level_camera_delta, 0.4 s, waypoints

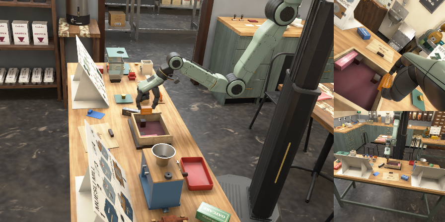R -16 779 1366, 0 100 0, -96 0 -27, 30, tips 20 22 149, 19 89 150, 8 53 77, -13 51 67. Base. Camera 883, 5 50 86, 99 -11 0

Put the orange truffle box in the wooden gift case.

R499513499500500499485t501515498i502485498m500500500r500500500 B500500500
